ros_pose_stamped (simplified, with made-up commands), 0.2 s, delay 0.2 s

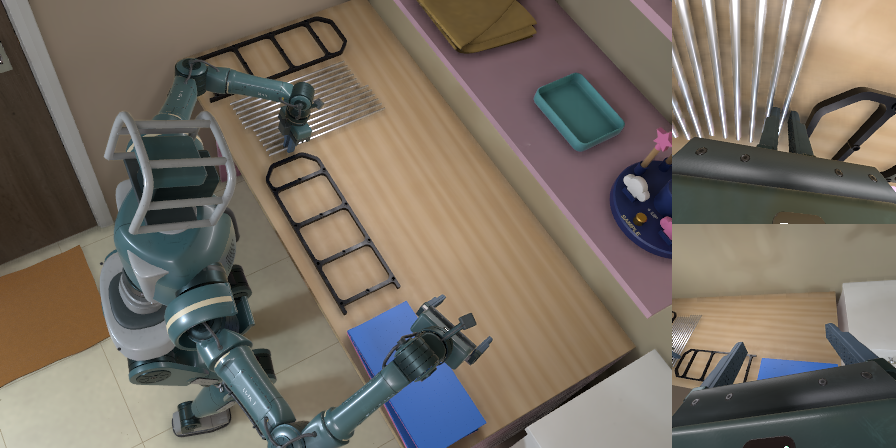R 513 -413 446, 74 36 -57, 44 -90 0, 110. L 412 373 14, -16 -4 -99, 18 -98 1, 13. Base. Camera 8 -785 1728, 23 44 -87, 94 -32 8
right_pose: {position: {x: 0.5131, y: -0.4129, z: 0.4463}, orientation: {x: -0.863, y: -0.200, z: -0.451, w: 0.103}}
right_gripper: {position: 0.1100}
left_pose: {position: {x: 0.4115, y: 0.3732, z: 0.0137}, orientation: {x: 0.992, y: 0.091, z: -0.084, w: 0.012}}
left_gripper: {position: 0.0133}
base: {forward: 0.0000, left: 0.0000, turn_left: 0.000}

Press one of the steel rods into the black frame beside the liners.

right_pose: {position: {x: 0.5131, y: -0.4130, z: 0.4463}, orientation: {x: -0.863, y: -0.200, z: -0.451, w: 0.103}}
left_pose: {position: {x: 0.4115, y: 0.3732, z: 0.0115}, orientation: {x: 0.992, y: 0.091, z: -0.083, w: 0.011}}
left_gripper: {position: 0.0003}
